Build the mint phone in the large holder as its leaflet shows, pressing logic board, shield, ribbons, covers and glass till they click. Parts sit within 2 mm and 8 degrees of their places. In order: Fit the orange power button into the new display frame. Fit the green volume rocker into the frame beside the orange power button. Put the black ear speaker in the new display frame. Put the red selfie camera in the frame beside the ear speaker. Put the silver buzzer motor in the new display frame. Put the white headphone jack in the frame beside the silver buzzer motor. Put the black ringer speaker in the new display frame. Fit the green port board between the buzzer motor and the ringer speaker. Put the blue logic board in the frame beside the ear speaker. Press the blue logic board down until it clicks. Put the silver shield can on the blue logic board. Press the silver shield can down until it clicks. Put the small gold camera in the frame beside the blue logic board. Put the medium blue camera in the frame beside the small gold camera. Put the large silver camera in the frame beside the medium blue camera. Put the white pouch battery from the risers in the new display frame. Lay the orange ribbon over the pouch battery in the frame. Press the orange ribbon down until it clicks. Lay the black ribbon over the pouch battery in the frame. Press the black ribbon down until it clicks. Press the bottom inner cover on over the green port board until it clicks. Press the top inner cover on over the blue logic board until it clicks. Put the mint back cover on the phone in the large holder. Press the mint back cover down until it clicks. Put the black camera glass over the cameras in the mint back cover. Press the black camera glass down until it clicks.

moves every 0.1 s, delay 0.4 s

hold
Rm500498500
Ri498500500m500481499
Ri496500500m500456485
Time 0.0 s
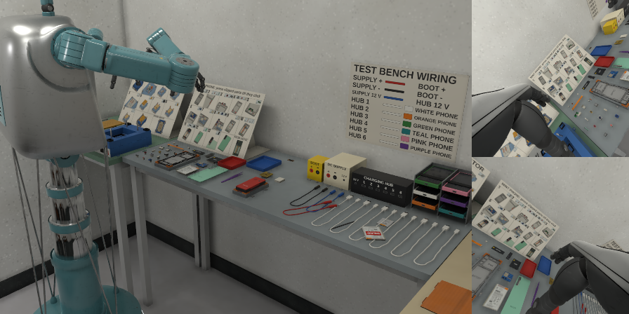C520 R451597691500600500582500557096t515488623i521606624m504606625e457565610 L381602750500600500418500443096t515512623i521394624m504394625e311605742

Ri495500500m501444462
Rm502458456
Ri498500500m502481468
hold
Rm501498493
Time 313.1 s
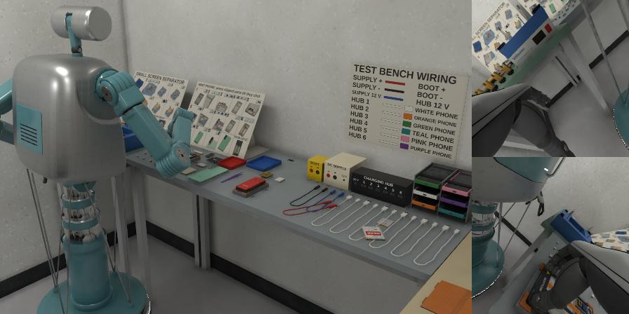C520 R422672713496600500425497566051t516508625i521574625m504574625e443644631 L300701736500600500434500425096t515512623i521394624m504394625e270610664

Rt499505500
hold
Rt500506499
hold
Rt499507499
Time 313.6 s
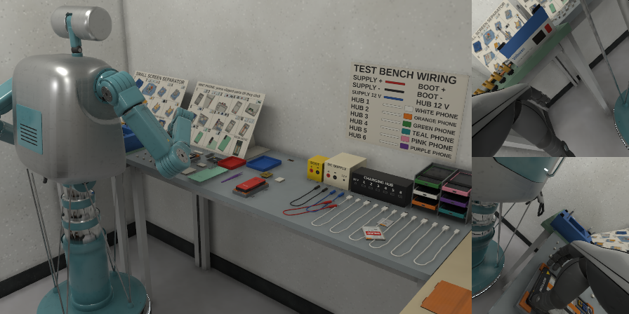C520 R421672713496600500425497566061t515508624i521584625m504584625e443644632 L300701736500600500434500425096t515512623i521394624m504394625e270610664

R501500499t499507500
R503500497t499508500
R504499497
R503498498
hold
R500498500
Rt499501500
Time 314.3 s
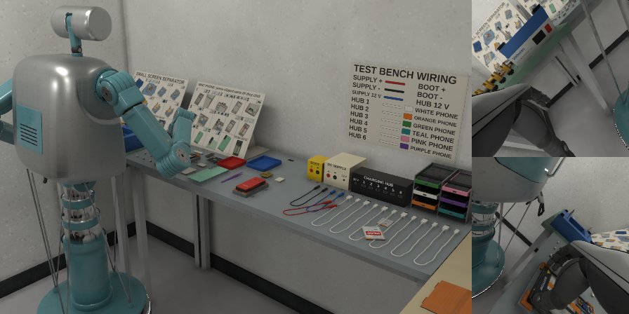C520 R422672712496600500425497566058t515510624i521584625m504584625e443644631 L300701736500600500434500425096t515512623i521394624m504394625e270610664

Rt499500500
Rt499499501
hold
Rt500498500
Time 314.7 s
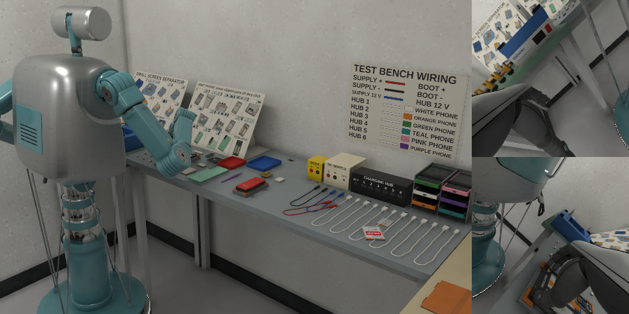C520 R423672712496600500425497566055t515514624i521584625m504584625e443643630 L300701736500600500434500425096t515512623i521394624m504394625e270610664

R500496500t501498500
R500487500t501498500
R500482500e503499505
R500486500t500499500
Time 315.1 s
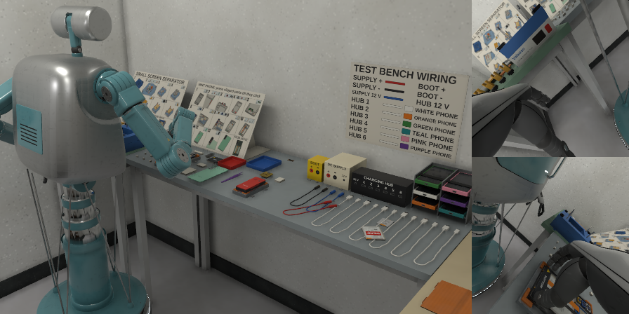C520 R423671712496600500425497566056t514513625i521584625m504584625e444643630 L300701736500600500434500425096t515512623i521394624m504394625e270610664

R500492500
hold
R501499500
hold
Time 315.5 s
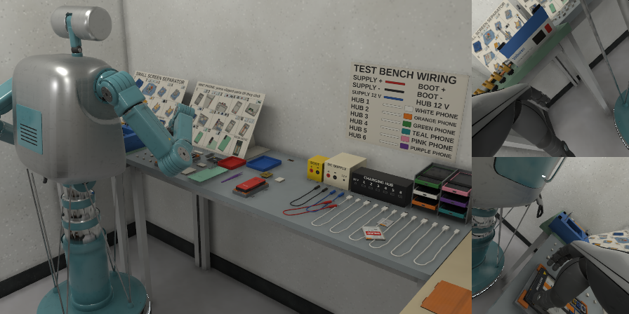C520 R423667712496600500425497566058t515511625i521584625m504584625e445643632 L300701736500600500434500425096t515512623i521394624m504394625e270610664

R500500500
R502500501t500504500i500495500m500496500
R509500503m500495500
R519500506500500499500t500504500i500495500m500495500
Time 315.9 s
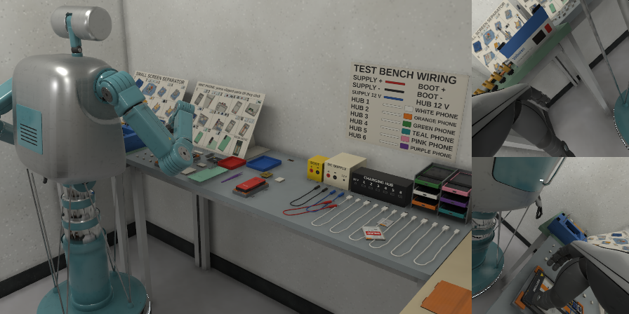C520 R423665712496600500425497566058t515510625i521584625m504584625e445643632 L300701736500600500434500425096t515512623i521394624m504394625e270610664

R531500510t500504500i500495500m500495500
R540500512500500499500t500504500i500495500m500495500
R544500514501501499500t500504500
R545500514501501498500t500501500i500499500m500499500
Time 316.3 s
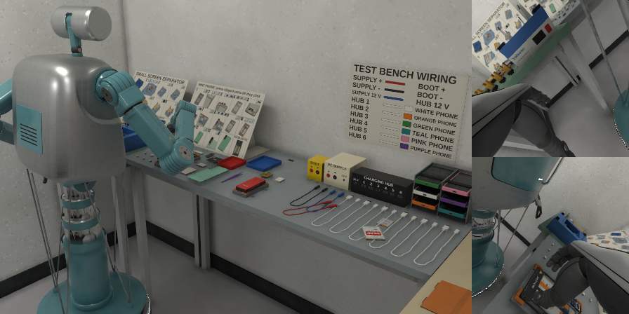C520 R425665713496600500425497566051t515513625i521579625m504580625e446642633 L300701736500600500434500425096t515512623i521394624m504394625e270610664

R545500514t500505499i500496500m500498500
R545500514t500500499i499500500m501500500
R545500515500500498500t500501500m500499500
R544501514i500501500
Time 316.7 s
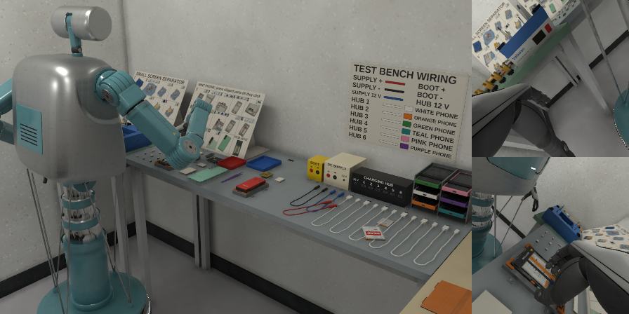C520 R442665718498600501425498566042t515518625i521574625m504575625e451639637 L300701736500600500434500425096t515512623i521394624m504394625e270610664

R541504513501500498500
R533508510
R520510506
R509509503
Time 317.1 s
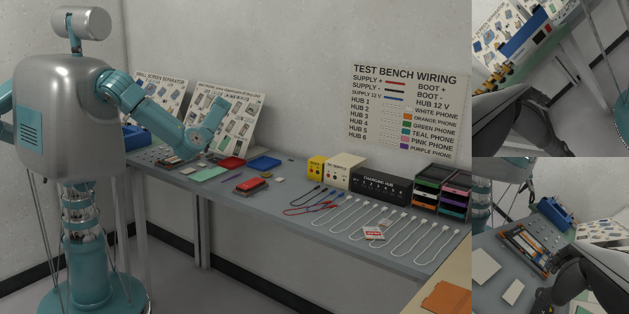C520 R462665724499600501425499566040t515519624i521574625m504574625e456634646 L300701736500600500434500425096t515512623i521394624m504394625e270610664

hold
hold
hold
hold
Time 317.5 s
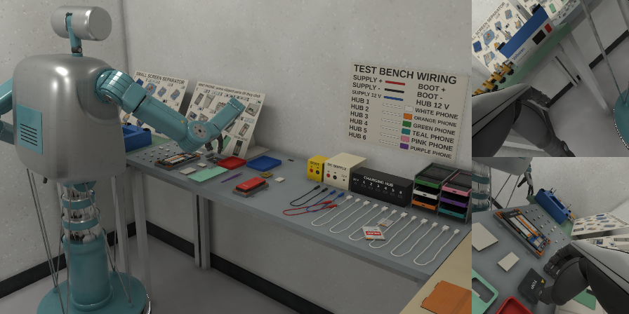C520 R474668728500600502425499566039t515519625i521574625m504574625e459629654 L300701736500600500434500425096t515512623i521394624m504394625e270610664

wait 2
R498508497
R496514494
R497515495
R499511498
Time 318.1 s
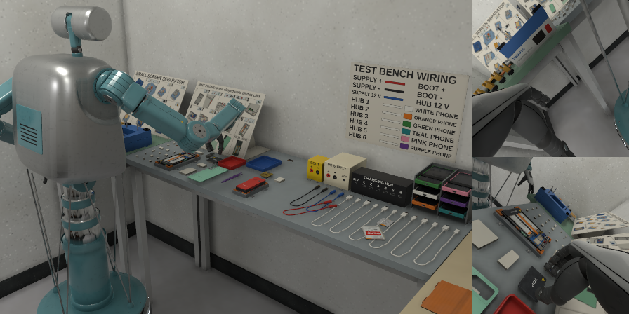C520 R474669728501600502425499566039t515519625i521574625m504574625e459629654 L300701736500600500434500425096t515512623i521394624m504394625e270610664

R499509500
R500506500
hold
hold
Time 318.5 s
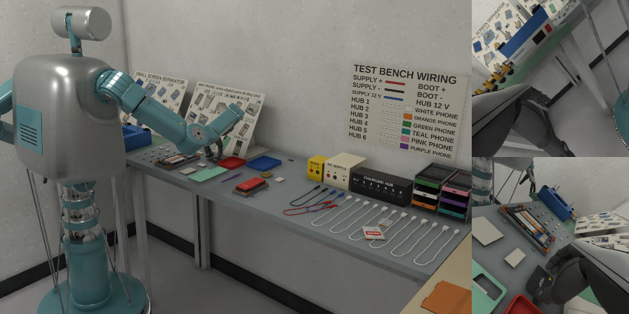C520 R473674726501600502425499566039t515519625i521574625m504574625e458631652 L300701736500600500434500425096t515512623i521394624m504394625e270610664

Rt500503500i500497500m500497500
Rt500506500i500495500m500495500
Ri500495500
Rt500502500i500495500m500501500
Rt500500499i500495500
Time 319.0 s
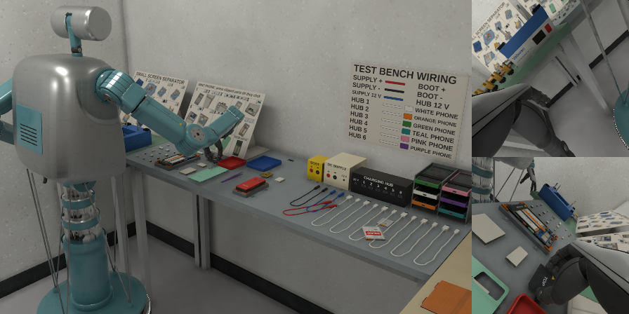C520 R473676726501600502425499566039t515519625i521574625m504574625e457632652 L300701736500600500434500425096t515512623i521394624m504394625e270610664

Ri500494500
Rt500503499i500498499m500499499
Rt500508499i500497499m500497499
Rt501512498i500495498m500496499
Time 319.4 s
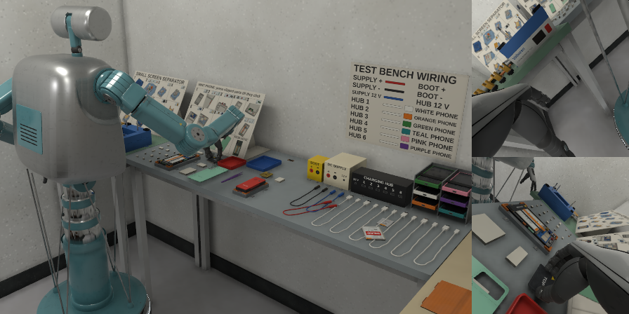C520 R473676726501600502425499566035t515521625i521570626m504572626e457632652 L300701736500600500434500425096t515512623i521394624m504394625e270610664

Rt501512498i499493498
Rt501512498
hold
hold
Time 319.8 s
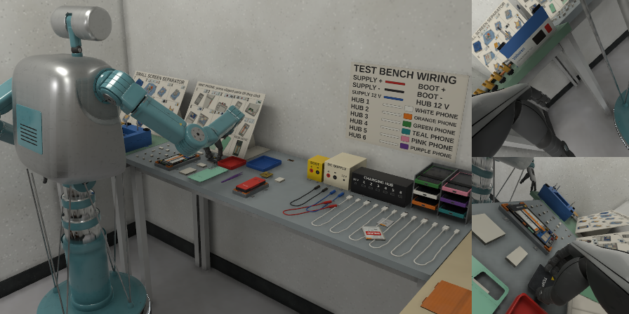C520 R473676726500600502425499566035t515520624i521568625m504572625e457632652 L300701736500600500434500425096t515512623i521394624m504394625e270610664

R500497501
R500494501
R500489500
R500486500
R500487500
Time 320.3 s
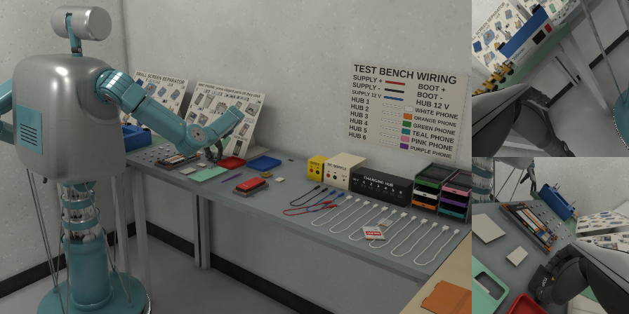C520 R473676726500600502425499566035t515520624i521569625m504572625e457632652 L300701736500600500434500425096t515512623i521394624m504394625e270610664

R500490500
R500495500
R500498500
hold
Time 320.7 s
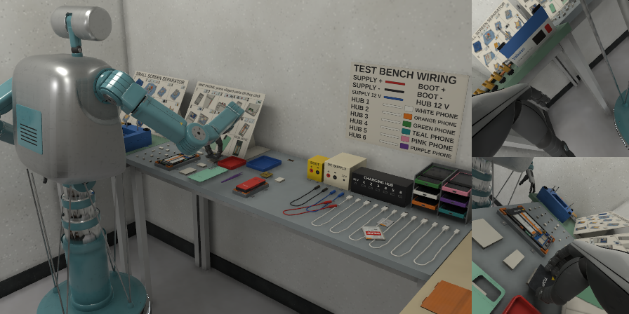C520 R473671726501600502425499566035t515520624i521569625m504572625e458631652 L300701736500600500434500425096t515512623i521394624m504394625e270610664

hold
R493498501
R484497503
R471498506
R462499508499500500500
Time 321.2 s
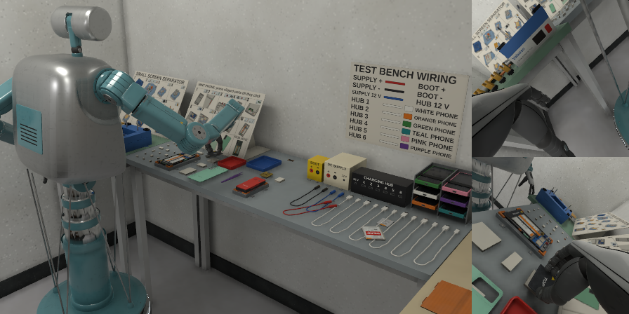C520 R473669726501600502425499566035t515520624i521569625m504572625e459630652 L300701736500600500434500425096t515512623i521394624m504394625e270610664

R461499509
R463500508
R463501507
R464500507
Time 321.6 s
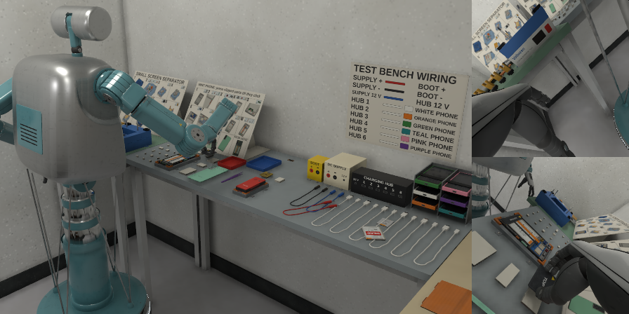C520 R464668728501600501425500566035t515520624i521569625m504572625e457632651 L300701736500600500434500425096t515512623i521394624m504394625e270610664

R476504505
R490507503
R497506501500501501500
hold
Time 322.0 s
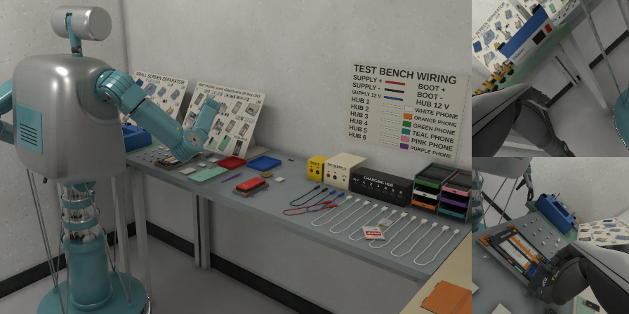C520 R448668731501600501425500566035t515520624i521569625m504572625e453636651 L300701736500600500434500425096t515512623i521394624m504394625e270610664

R500500499500500500500
hold
hold
hold
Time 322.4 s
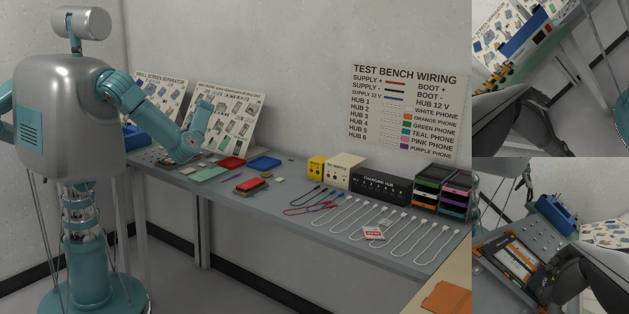C520 R443670732500600501425500567035t515520624i521569625m504572625e450639651 L300701736500600500434500425096t515512623i521394624m504394625e270610664

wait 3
R500502501
R500505501
R500505500
R500504500
R500503500500500499500
R500502500
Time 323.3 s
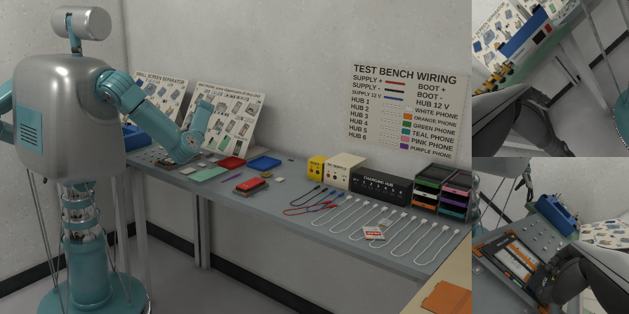C520 R443670732501600501425500566035t515520624i521569625m504572625e450639651 L300701736500600500434500425096t515512623i521394624m504394625e270610664

hold
hold
R500502500
R500504500
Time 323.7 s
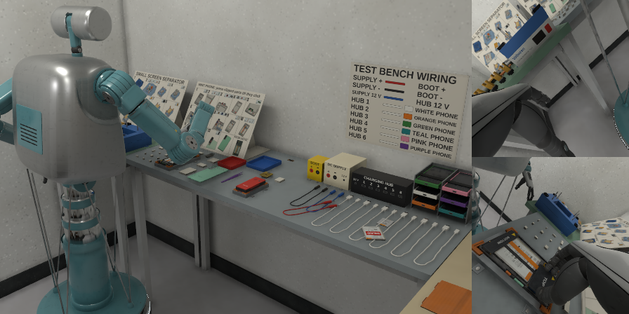C520 R443672732501600500425500566035t515520624i521569625m504572625e450639651 L300701736500600500434500425096t515512623i521394624m504394625e270610664

R501506500
R501507499
R501509499
R501511499
R501512499
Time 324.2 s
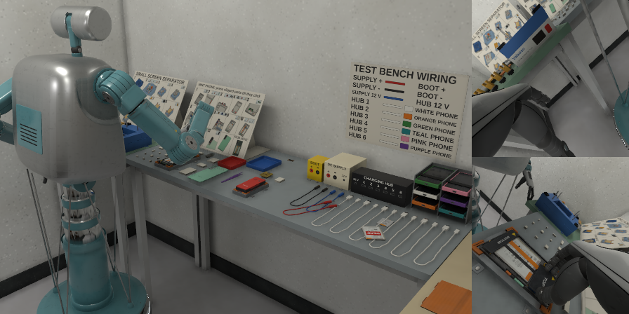C520 R443672732501600501425500566035t515520624i521568625m504572625e450639651 L300701736500600500434500425096t515512623i521394624m504394625e270610664

R501513499
hold
R502513499
hold
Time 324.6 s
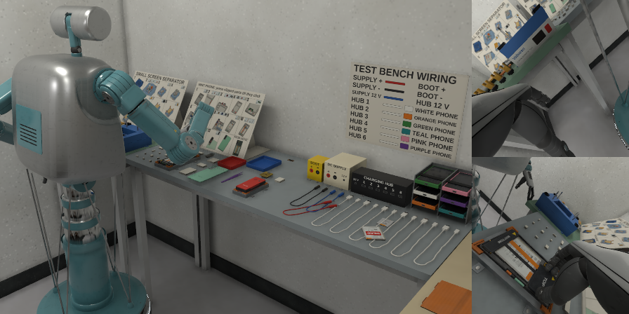C520 R443673732501600502425500566034t515520624i521568625m504571625e450639651 L299701736500600500434500425096t515512623i521394624m504394625e270610664

hold
R501509499
R501504500e496503500
R501502500
R501500500
hold
R500500500
hold
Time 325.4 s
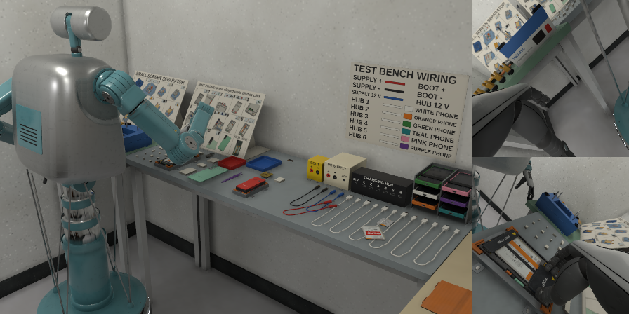C520 R443673732501600501425500566035t515520624i521568625m504571625e449640651 L300701736500600500434500425096t515512623i521394624m504394625e270610664

hold
Rt501511498i500495499
Rt500505499i501500500m501500500
Rt500499500i500506500m500503500
Rt500497500i500507500m500504500
Rt500496500i500508500m500505500
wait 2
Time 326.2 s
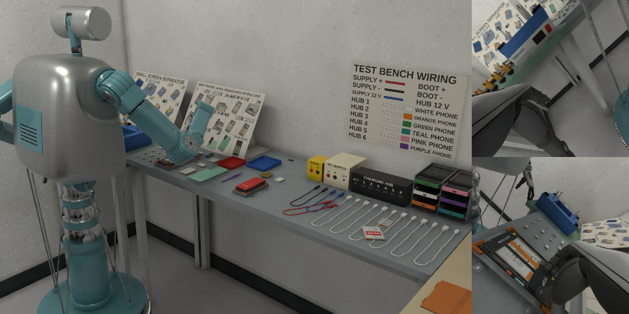C520 R443672732501600501425500566035t515521624i521569625m504572625e449640651 L300701736500600500434500425096t515512623i521394624m504394625e270610664

Ri500504501
Rm500502501
Ri500504501m500502501
Ri500505501
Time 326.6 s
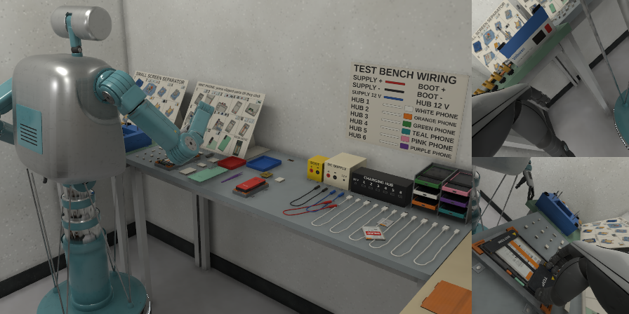C520 R443672732501600501425501566042t515518624i521574625m504575625e449640651 L300701736500600500434500425096t515512623i521394624m504394625e270610664

hold
hold
R501502500
R501501499
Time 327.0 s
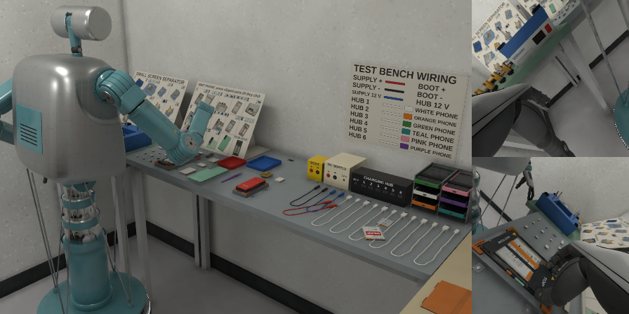C520 R443672732501600501425500566044t515517624i521575625m504577625e449640651 L300701736500600500434500425096t515512623i521394624m504394625e270610664

Ri500501500m500499500
R501500500
R501499500
R500499500i500499499
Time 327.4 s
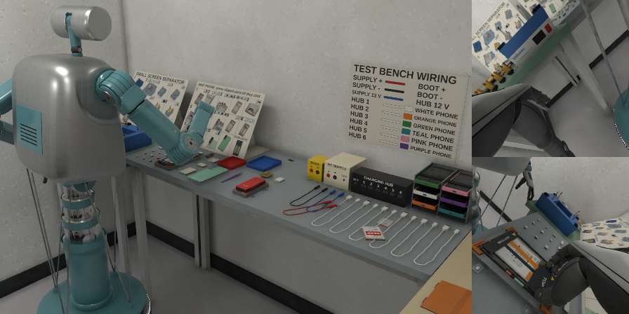C520 R443672732501600501425500566046t515517624i521578626m504578626e449640651 L300701736500600500434500425096t515512623i521394624m504394625e270610664

R500499500i500498500
Ri500498500
hold
hold
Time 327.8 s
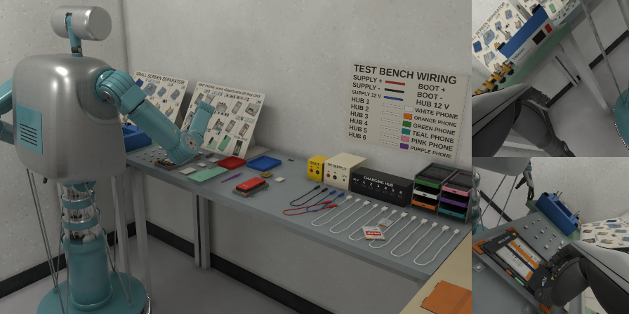C520 R444672732501600500425501566046t515517624i521579626m504577626e449640651 L300701736500600500434500425096t515512623i521394624m504394625e270610664

R500490500
R500481500
R500482500
R500490500
R500496500
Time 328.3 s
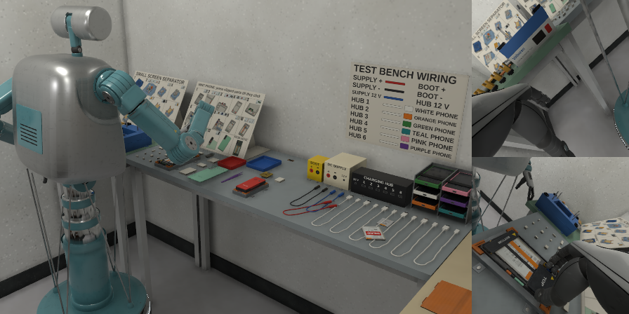C520 R444671732501600500425501566045t515517624i521576626m504577626e449640651 L300701736500600500434500425096t515512623i521394624m504394625e270610664

hold
hold
hold
R504500493t500495500i500506500m500505500
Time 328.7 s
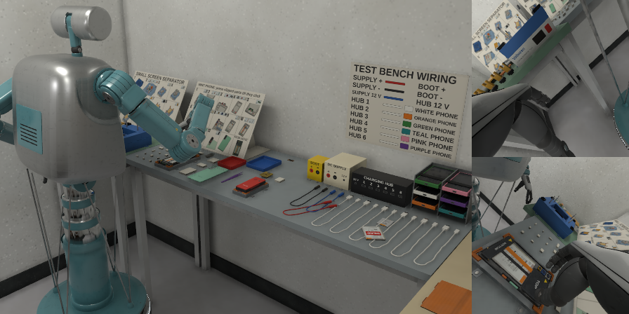C520 R444665732501600501425501566045t515517624i521576626m504577626e451638652 L300701736500600500434500425096t515512623i521394624m504394625e270610664

R509500485t500489500i500511500m500511500
R516500475t500486500i500514500m500514500
R522500466
R527500457500500501500
R530500451
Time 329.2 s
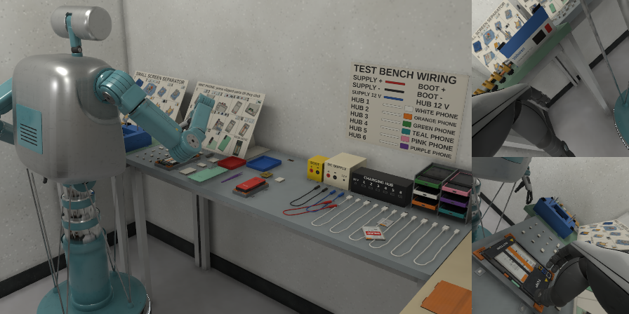C520 R445665730501600500425501566049t515515624i521579626m504579626e451638651 L300701736500600500434500425096t515512623i521394624m504394625e270610664

R532501448
R532501449499500500500
R527504456e499489468
R521508466
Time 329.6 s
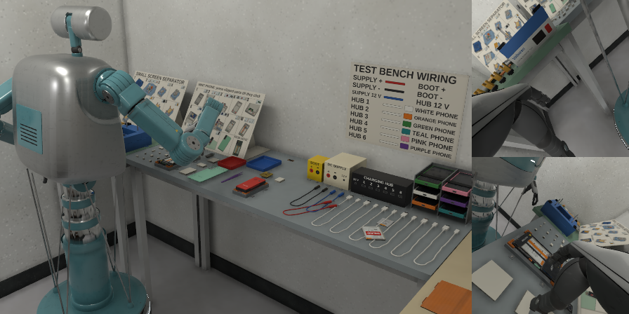C520 R455665715501600501425500567073t515503624i521591626m504591626e454635638 L300701736500600500434500425096t515512623i521394624m504394625e270610664

R513510479
R507510490499500500500
R502507496
hold
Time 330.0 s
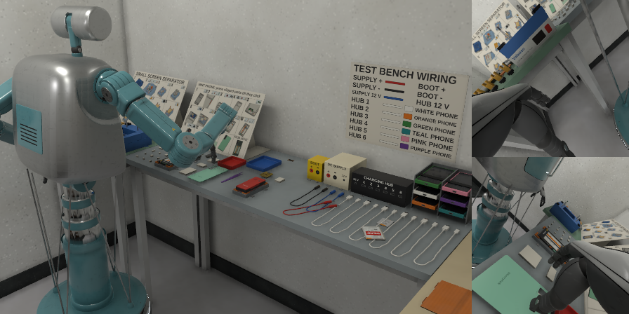C520 R467666695500600501425500567074t515502624i521591626m504591626e455630621 L300701736500600500434500425096t515512623i521394624m504394625e270610664

R500500500
hold
hold
hold
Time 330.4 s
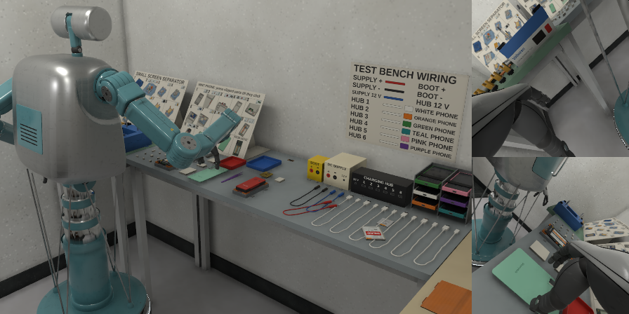C520 R469669690500600500425500567074t515502624i521591626m504591626e454629617 L300701736500600500434500425096t515512623i521394624m504394625e270610664

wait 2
R498507498
R495514495
R496516496
R499512498500501500500
R500509500
R500505500
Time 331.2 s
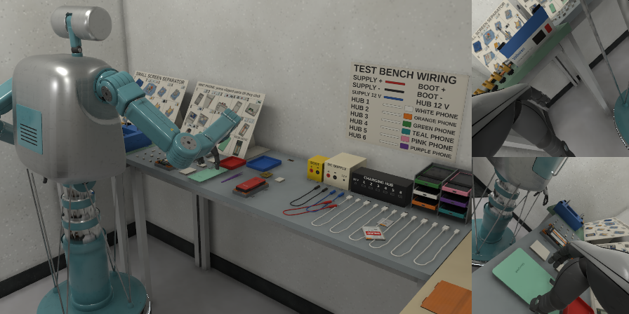C520 R469670690500600500425500567074t515502624i521591626m504591626e454629617 L300701736500600500434500425096t515512623i521394624m504394625e270610664

R500502500
R500501500
hold
hold
